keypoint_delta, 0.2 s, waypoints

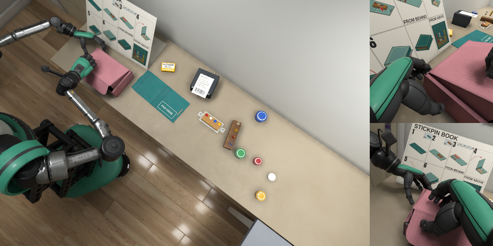R -501 1031 535, -22 88 43, 57 -24 79, 48, tips 16 17 125, 21 80 126, 4 80 125, -13 75 121, -28 83 109. L -478 1107 646, 27 74 -61, -92 1 -39, 70, tips 15 -4 125, 21 -90 126, 4 -89 126, -12 -90 122, -27 -89 109. Base. Camera 1162, 0 97 23, 100 0 0

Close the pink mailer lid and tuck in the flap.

R490496484520498527513486516t499502500i500500500m500500500r500505500 L500501499505499502497499498t500500500i500501500m500499500r500500500l500498500 B500500500
